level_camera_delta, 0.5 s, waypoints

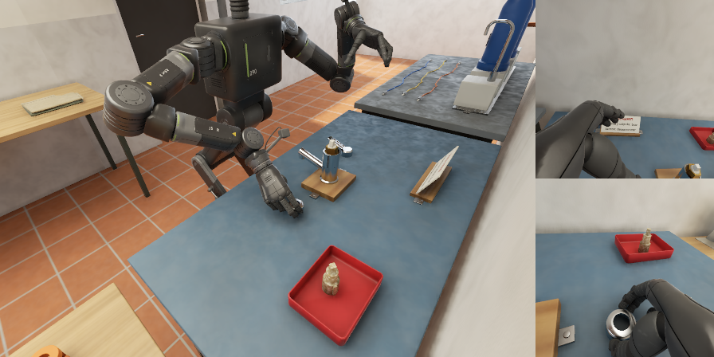R 42 526 567, 46 88 8, 18 0 -98, 44, tips 15 17 125, 24 76 125, 6 76 125, -10 40 65, -22 39 59. L 299 224 896, -29 67 -68, -87 11 48, 96, tips 15 12 123, 21 -106 124, 4 -106 125, -13 -107 122, -28 -104 102. Base. Camera 546, -4 60 80, 100 7 0

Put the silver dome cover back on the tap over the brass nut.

R528416527500495500483t502530492i499482496m500486496r500500494l501500496 L500500500 B500500500
